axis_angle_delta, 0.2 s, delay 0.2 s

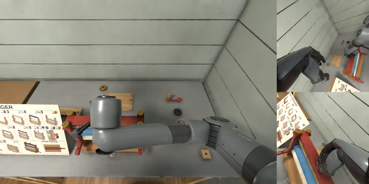R 388 142 299, 4 -1 -100, 87 49 3, 29, tips 17 24 123, 25 69 125, 6 70 125, -14 43 56. L 376 350 609, 1 0 -100, -82 57 -1, 37, tips 17 -20 124, 26 -74 125, 6 -74 125, -13 -40 67. Base. Head 0 50. Camera 127 0 771, 64 0 -77, 0 -100 0

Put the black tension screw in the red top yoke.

right position: 0.0 0.0 -0.8; rotation: 0.37 0.93 -0.01 2.1; gripper: 1.4; thumb: 0.5 3.7 -1.5; index: -0.2 -2.1 -0.7; middle: 0.0 -1.9 -0.7; ring: 0.0 0.0 0.0
left position: 0.0 0.0 0.0; rotation: 0.02 -1.00 -0.01 0.1; gripper: 3.7; thumb: 0.1 0.0 0.0; index: 0.0 0.0 0.0; middle: 0.0 0.0 0.0; ring: 0.0 0.0 0.0
base: 0.0 0.0 0.0
